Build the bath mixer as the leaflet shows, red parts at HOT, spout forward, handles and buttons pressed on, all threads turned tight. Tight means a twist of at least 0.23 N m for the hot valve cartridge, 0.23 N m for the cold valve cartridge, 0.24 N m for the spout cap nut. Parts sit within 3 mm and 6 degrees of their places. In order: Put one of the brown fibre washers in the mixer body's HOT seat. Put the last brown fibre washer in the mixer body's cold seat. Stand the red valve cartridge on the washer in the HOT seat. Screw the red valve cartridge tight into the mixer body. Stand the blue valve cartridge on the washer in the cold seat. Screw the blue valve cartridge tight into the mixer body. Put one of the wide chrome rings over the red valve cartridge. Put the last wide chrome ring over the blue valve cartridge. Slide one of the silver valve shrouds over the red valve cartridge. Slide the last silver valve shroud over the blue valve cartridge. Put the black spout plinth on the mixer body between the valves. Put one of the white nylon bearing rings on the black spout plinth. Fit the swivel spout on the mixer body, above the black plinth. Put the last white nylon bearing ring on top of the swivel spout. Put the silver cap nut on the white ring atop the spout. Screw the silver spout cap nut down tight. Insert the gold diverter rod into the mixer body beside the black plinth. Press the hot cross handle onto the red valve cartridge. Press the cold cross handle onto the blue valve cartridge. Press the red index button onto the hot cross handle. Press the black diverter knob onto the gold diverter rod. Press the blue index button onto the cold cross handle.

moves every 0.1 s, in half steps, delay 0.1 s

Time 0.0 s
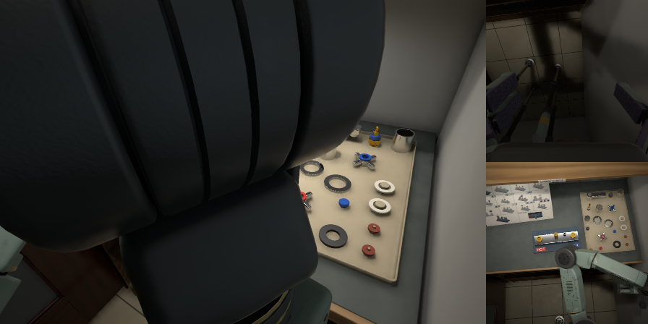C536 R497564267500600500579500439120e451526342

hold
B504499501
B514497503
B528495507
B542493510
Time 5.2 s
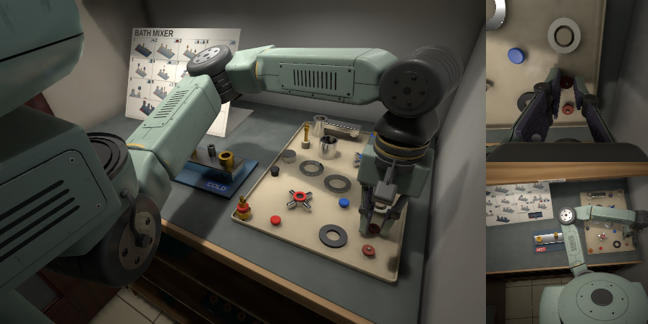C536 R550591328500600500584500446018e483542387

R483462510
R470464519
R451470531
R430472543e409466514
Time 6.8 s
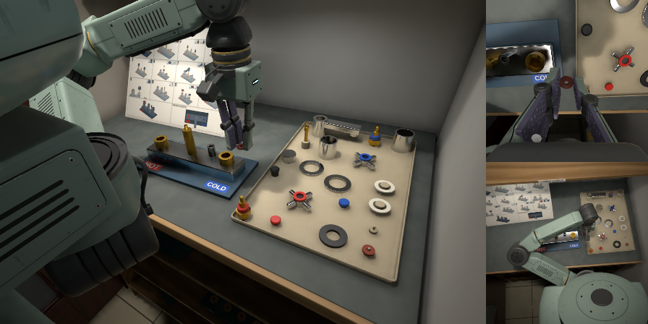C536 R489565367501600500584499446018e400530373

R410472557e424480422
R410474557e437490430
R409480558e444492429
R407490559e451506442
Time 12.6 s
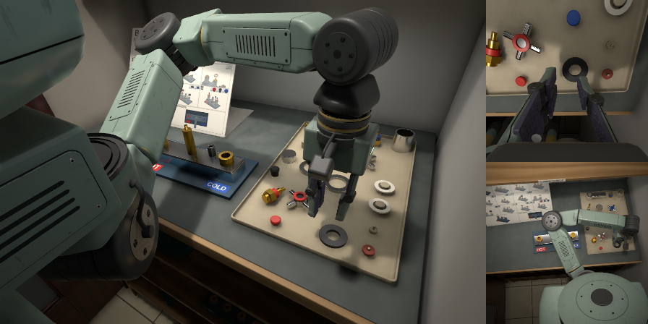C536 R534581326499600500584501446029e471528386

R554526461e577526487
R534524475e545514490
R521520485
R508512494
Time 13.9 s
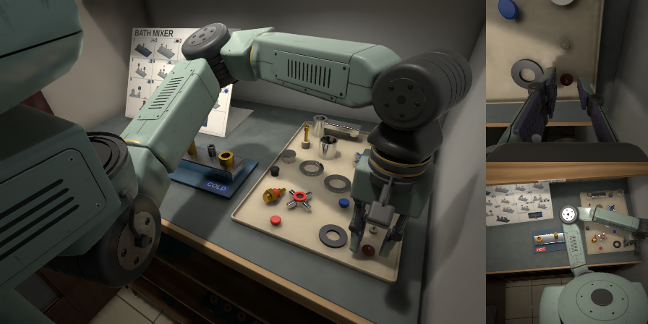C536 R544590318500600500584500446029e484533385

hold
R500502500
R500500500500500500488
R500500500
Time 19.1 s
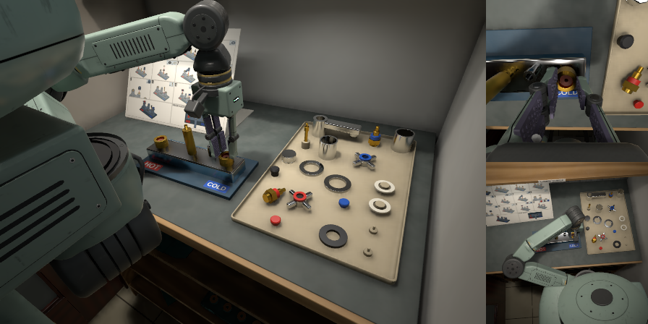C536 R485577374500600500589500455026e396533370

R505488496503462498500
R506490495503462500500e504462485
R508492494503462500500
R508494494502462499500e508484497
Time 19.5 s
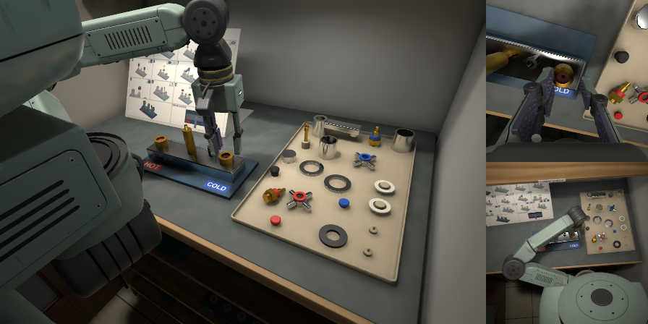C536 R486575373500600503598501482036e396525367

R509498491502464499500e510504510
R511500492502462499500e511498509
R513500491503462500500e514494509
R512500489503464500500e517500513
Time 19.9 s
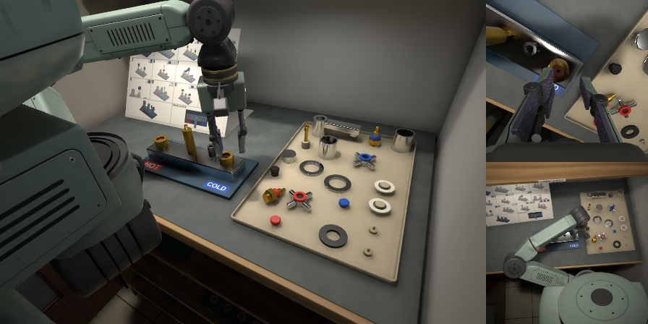C536 R488575371500600504600500509036e399525369

R512502489503464500500e517494510
R513502491503462500500e518494512
R515502489503462500500e522498516
R513504488503462500500e521494512
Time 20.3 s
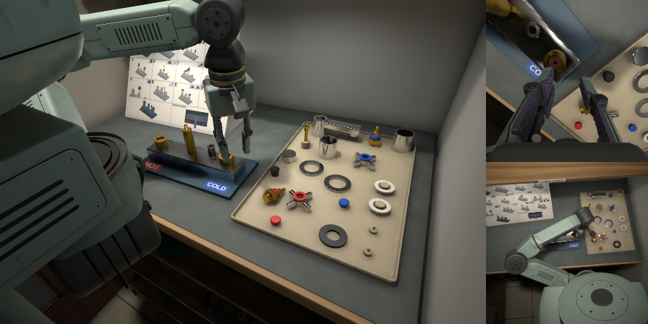C536 R491575369498600506593500536036e403524372

R513504488501462502500e521494512
R513502488501462502500e525498514
R515502489503462500500e523494511
R513504491503462500500e523494511
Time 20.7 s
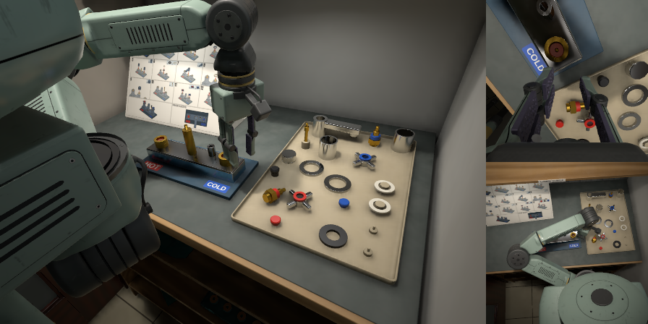C536 R494576366495600507579500561036e408523374

R513504488501464502500e526500516
R515506489501462502500e527494513
R513506491501464502500e525496511
R512504489501464502500e525502514
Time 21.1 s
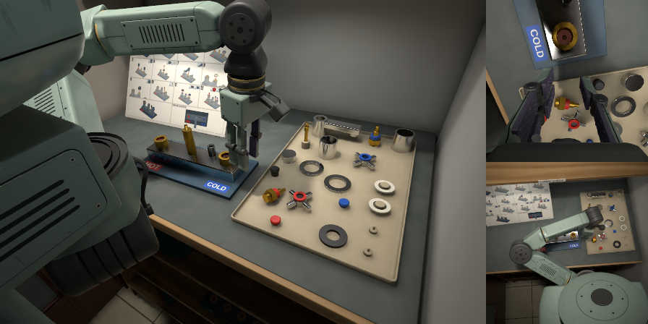C536 R497577364492599506560500580036e413522377

R513506488501462502500e525498511
R515506489501462502500e525498511
R513506491502462503500e528506515
R512504489501462502500e527502510
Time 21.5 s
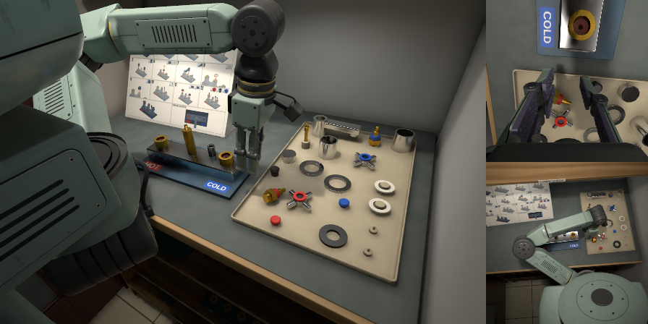C536 R499578362488599504535500593036e419522380

R512506489501462502500e523502511
R513506488500462503500e525506514
R513506488500464503500e524504510
R515504489500464503500e523506511
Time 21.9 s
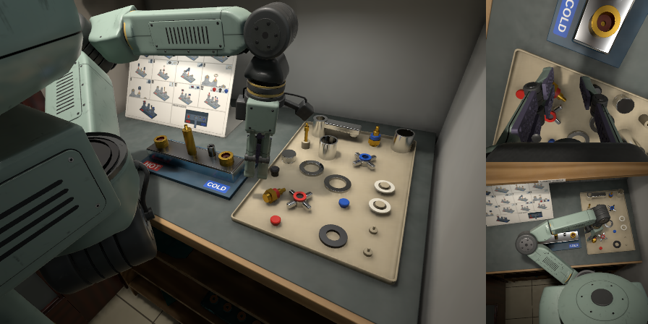C536 R502579359486599501508500600036e424523382

R515504489501462502500e522510514
R513506488500462503500e519504509
R513508488500462503500e516492501
R513506488500462503500e515500504
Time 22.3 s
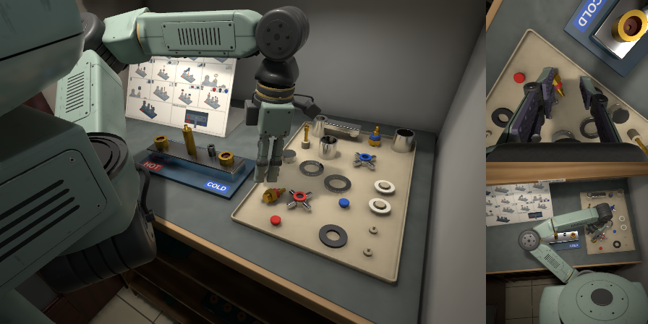C536 R505580357484599497481500598036e428523383

R512506489500462503500e515514511
R513506491498464501500e514512509
R513506491498464501500e511512509
R512506489500464503500e514518512
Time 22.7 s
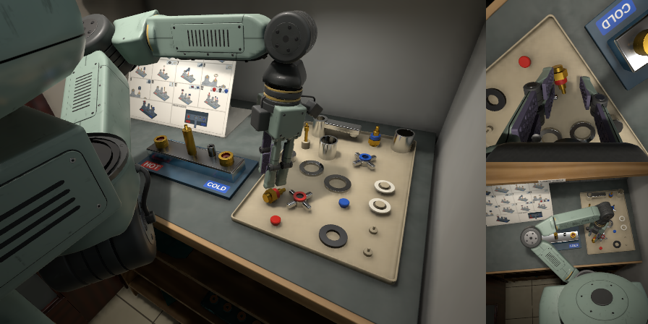C536 R508582355484598492454500589036e431525385

R510506490500468503500e511514509
R508504494500480500500
R503500498500492500500
hold
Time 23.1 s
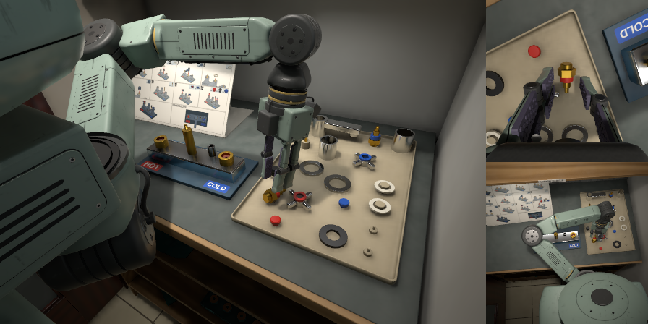C536 R509582353484598489441500581036e433527386

hold
R500508500
R500516500
R500528500
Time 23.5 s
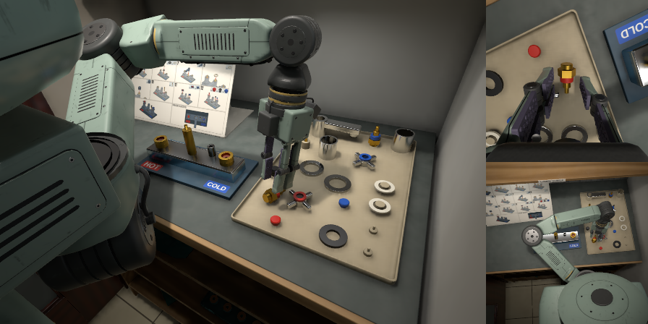C536 R509584353484598489441500581036e433527387

R500534500
R500534500
R502528499
R500518500
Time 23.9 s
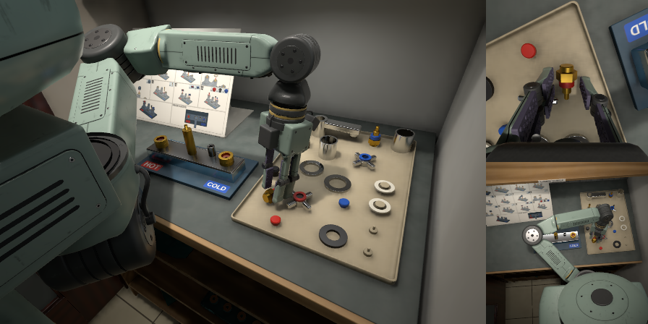C536 R510591353484598489441500581036e433530388

R500508500
hold
hold
R500500500500500500484
hold
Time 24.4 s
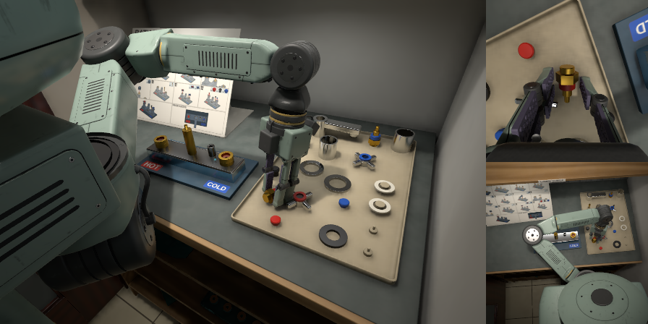C536 R510592353484598489441500581036e433530388

hold
hold
hold
hold
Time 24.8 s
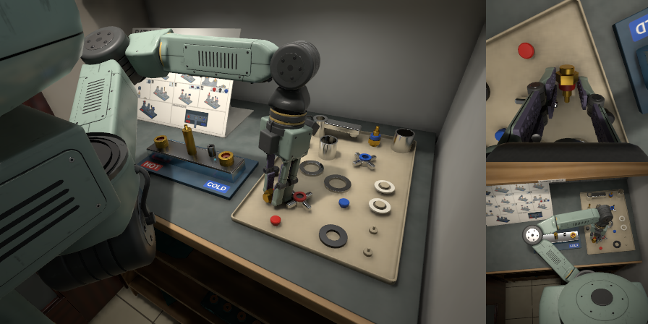C536 R510592353484598489441500581029e433530388

hold
hold
hold
hold
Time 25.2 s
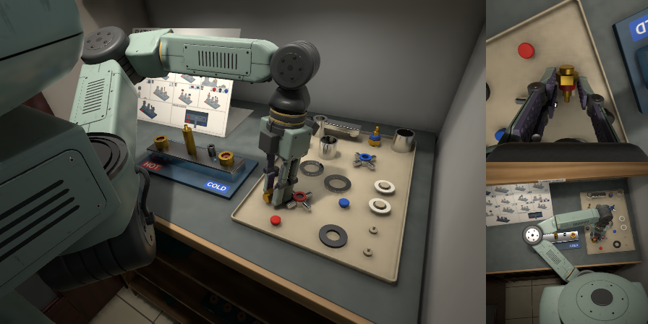C536 R510592353484598489441500581028e433530388

R500490500
R500480500
R500464500
R500454500
R500456500
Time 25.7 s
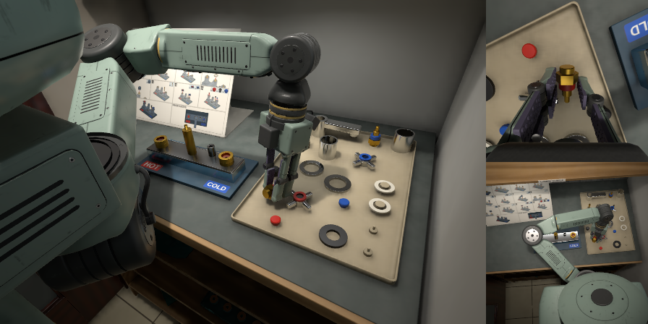C536 R510586353484598489441500581028e433527387

R500468500
R500484500
R500494500
hold
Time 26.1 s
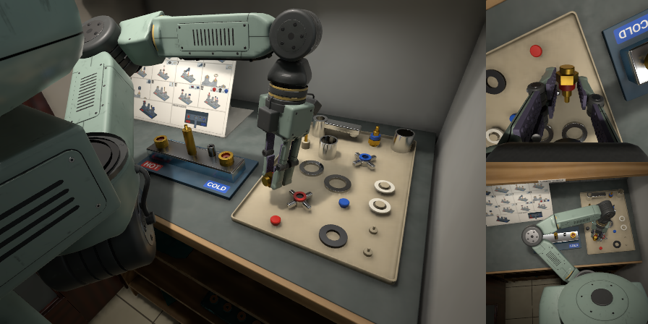C536 R510581353484598489441500581028e433525386

hold
B499500500
B492500500
B479500500
B464500500
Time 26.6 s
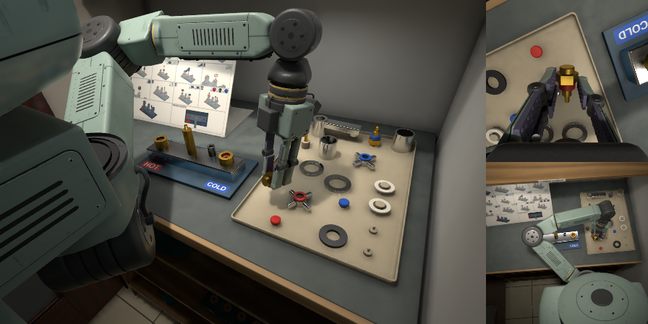C536 R509581352484598488441500581028e431526383

B452500500
B444500501
B439500501
B440500501
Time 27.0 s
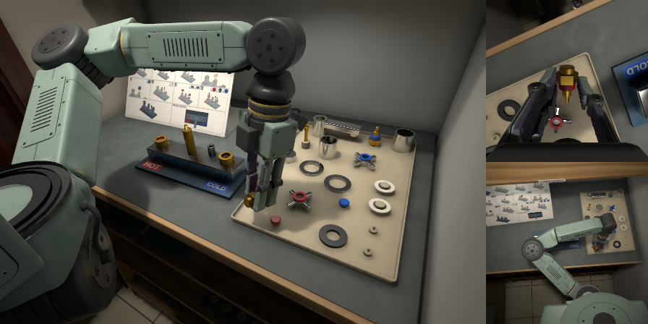C536 R497581334484598489441500581028e418525364

B445500500
B453500500
B464500500
B476500500
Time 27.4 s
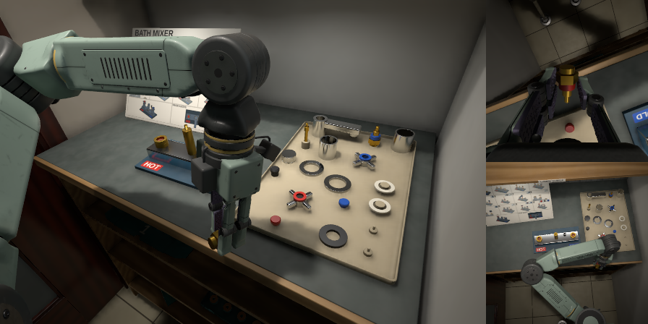C536 R485581315484598489441500581028e407525346

hold
hold
hold
hold
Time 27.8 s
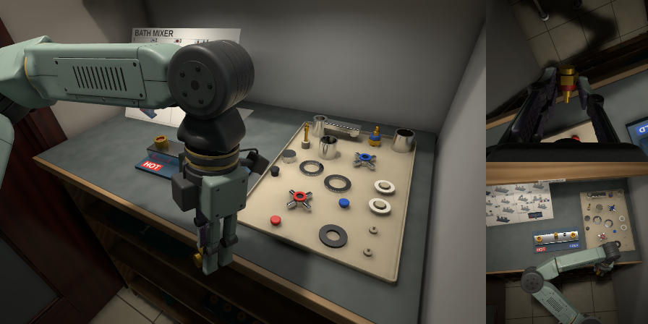C536 R483581312484598489441500581028e406525344

hold
hold
hold
R500494500
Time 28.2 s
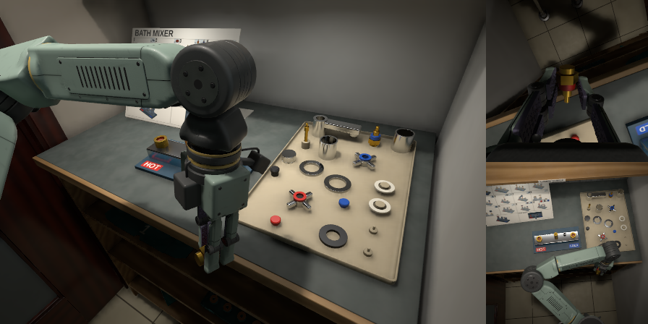C536 R483581312484598489441500581028e406525344

R500486500
R500476500
R500468500
R500470500
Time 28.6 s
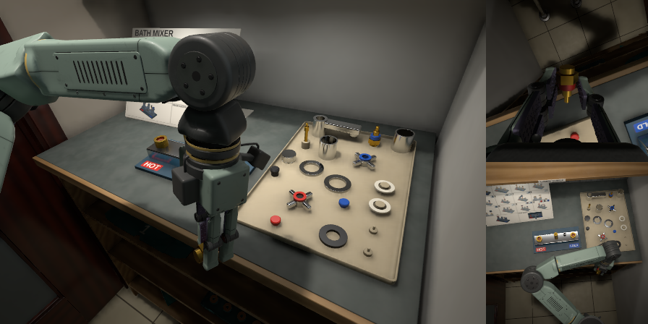C536 R483577312484598489441500581028e406524344

R500476500
R496476505
R492472513502500499500
R488472524507496490500
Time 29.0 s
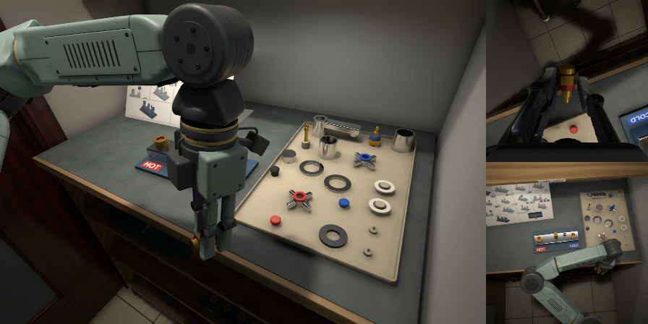C536 R482571313484598489441500581028e404522342

R483476534514494482500
R480480541520492476500
R477482546520492473500
R474484553522492472500
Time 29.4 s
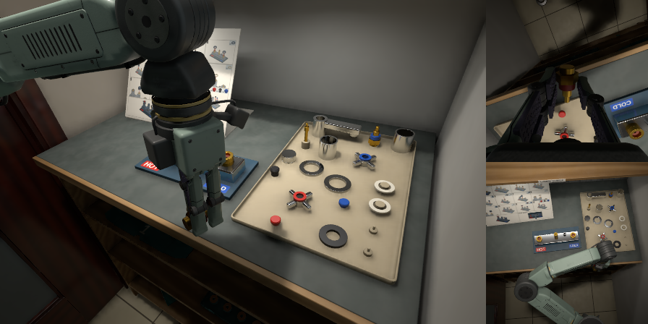C536 R478566320499600500437500578028e390524338

R470484558523490474500
R468486562524490475500
R466488566526492474500
R464490570526492474500
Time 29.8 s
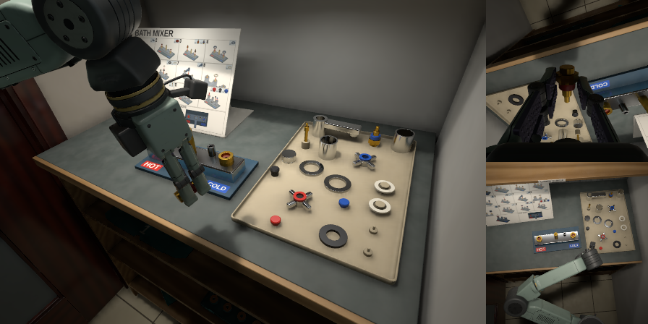C536 R472563333518597517432500573028e373532332

R460490575526490474500
R460492575525490477500
R460494575525492477500
R459498576527492476500
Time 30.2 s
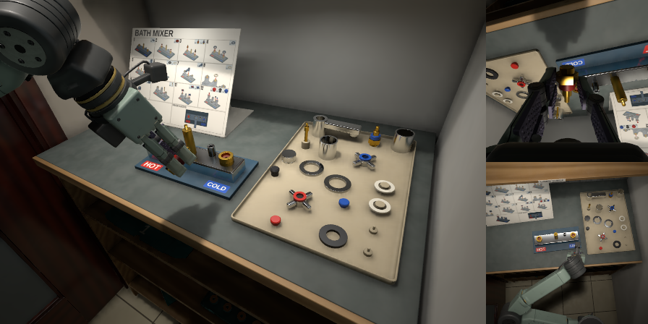C536 R464561349534587536427500569028e359546324

R457500578527490476500
R459500576528490477500e461588459
R460502575528490477500
R463506571528490477500
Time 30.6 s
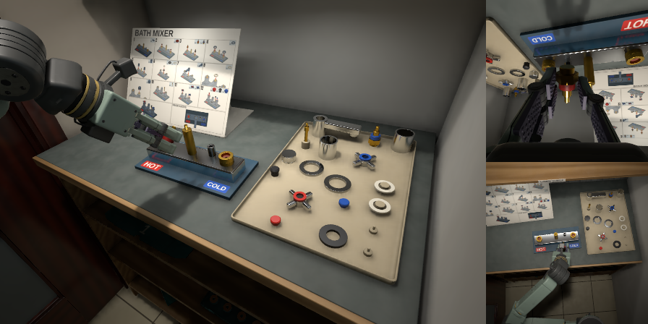C536 R455561365545571554423500564028e350565315

R461506570529490479500
R463508566529492479500
R467510563529492479500
R469514559529490479500
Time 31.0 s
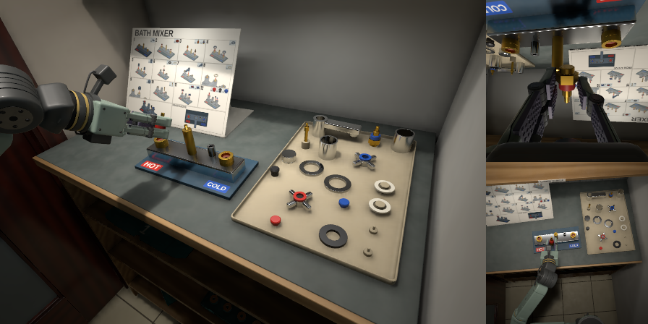C536 R447563380551551570419500559028e348585305

R473516554530490481500
R477518546530492481500
R481520538530492481500
R483522532530490481500
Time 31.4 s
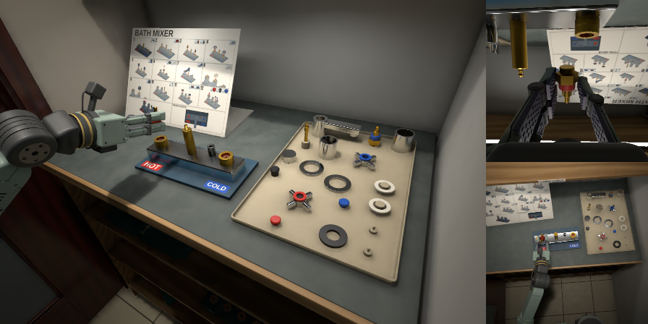C536 R441566391551526582415500553028e354607296

R488524524530490483500
R493526515522494486500
R497524507513496493500
hold
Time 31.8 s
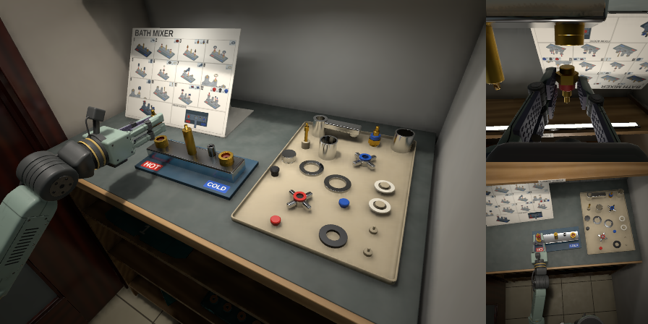C536 R439571396548505587413500548028e364625287

R500506500
hold
R500500500
hold
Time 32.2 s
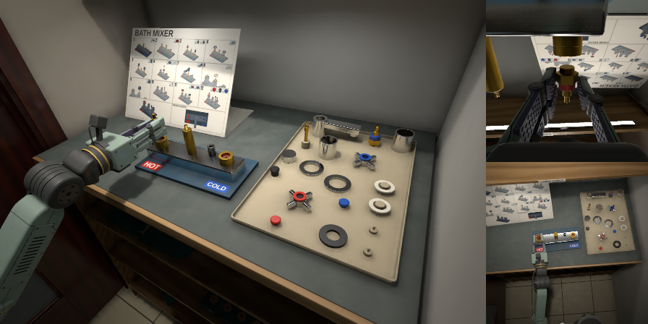C536 R439573396548504588412500548028e365625286

hold
R500508500
R499518498
R497518500
R498514501e501502487
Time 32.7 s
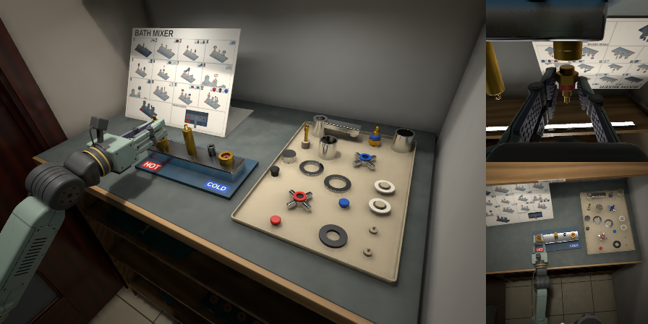C536 R439575396548504588412500548028e366627284

R500510500e499498491
R500508500
R500506500
R500504500
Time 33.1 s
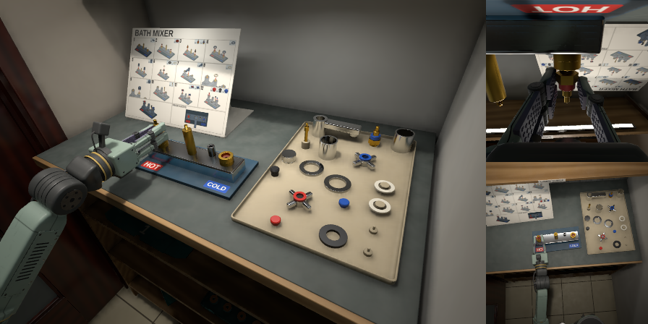C536 R438577396548504588412500548028e366627283

R500504500
hold
hold
R500504500500500500513
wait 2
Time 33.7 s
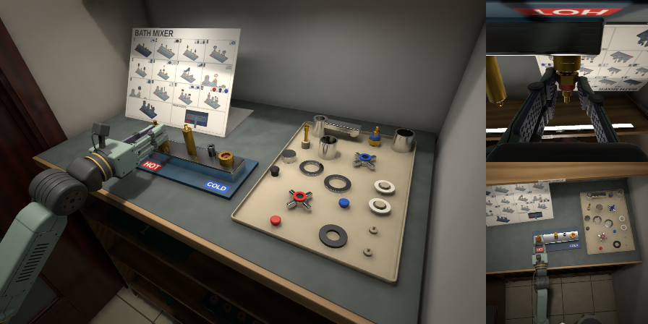C536 R438577396548504588412500548030e366628282

hold
hold
hold
R500500500492500503500
